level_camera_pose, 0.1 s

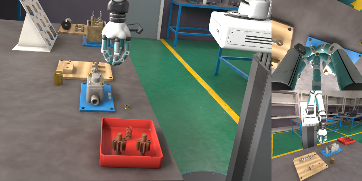R -52 327 1180, 0 100 0, -44 0 -90, 10, tips 0 -12 147, 13 -5 146, 8 11 146, -7 10 146, -11 -4 146. Camera 441, 3 35 94, 100 -9 0
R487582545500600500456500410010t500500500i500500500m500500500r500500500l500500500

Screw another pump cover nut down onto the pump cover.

R483580538500600500498500400000t500506497i492503495m496492496r504494497l506503497
